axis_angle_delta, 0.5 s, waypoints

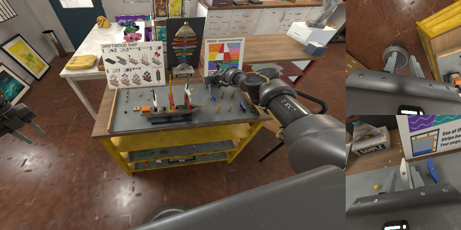R 834 -462 876, 76 -9 -64, -13 -99 -1, 39. L 526 423 1001, -11 -9 -99, 67 -74 -1, 35. Base. Camera 125 -19 1454, 62 -16 -76, -26 -97 0

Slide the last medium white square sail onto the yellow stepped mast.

right position: 0.0 0.0 0.0; gripper: 0.0
base: 0.0 0.0 0.1
